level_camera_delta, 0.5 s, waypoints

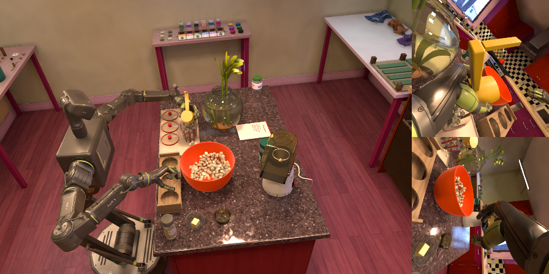R -216 1098 939, 71 70 -6, 32 -25 91, 42, tips 15 19 124, 24 75 125, 6 76 125, -10 40 66, -21 39 59. L -188 1154 1493, -9 10 -99, -100 -1 9, 67, tips 17 -6 125, 21 -88 126, 4 -89 125, -13 -90 121, -28 -85 109. Base. Camera 2267, -5 66 75, 100 7 0

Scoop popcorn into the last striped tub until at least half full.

R500500500500500500501t500499500i500500500r500500500l500500500 L500495505488500500485t500469496i500516500m500509499r501503500l500500500 B500500500
